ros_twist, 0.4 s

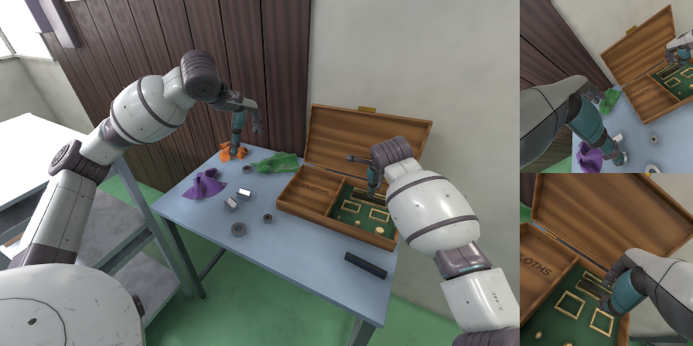R 971 -175 957, 1 1 -100, 100 3 1, 26, tips 21 35 153, 30 81 154, 6 81 155. L 765 193 1179, 0 0 -100, -100 0 0, 119, tips 22 14 152, 30 -130 154, 6 -130 154. Base. Camera 239 -206 1554, 65 45 -61, 52 -85 -8

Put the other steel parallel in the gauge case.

right_twist: {linear: {x: -0.171, y: -0.034, z: 0.017}, angular: {x: 0.00, y: -0.05, z: -0.08}}
right_gripper: {position: 0.026}
right_thumb: {thumb_x: 0.000, thumb_y: 0.000, thumb_z: 0.000}
right_index: {index_x: 0.000, index_y: 0.000, index_z: 0.000}
right_middle: {middle_x: 0.000, middle_y: 0.000, middle_z: 0.000}
left_twist: {linear: {x: 0.000, y: 0.000, z: 0.000}, angular: {x: 0.00, y: 0.00, z: 0.00}}
left_gripper: {position: 0.119}
left_thumb: {thumb_x: 0.000, thumb_y: 0.000, thumb_z: 0.000}
left_index: {index_x: 0.000, index_y: 0.000, index_z: 0.000}
left_middle: {middle_x: 0.000, middle_y: 0.000, middle_z: 0.000}
cmd_vel: {linear: {x: 0.000, y: 0.000}, angular: {z: 0.000}}
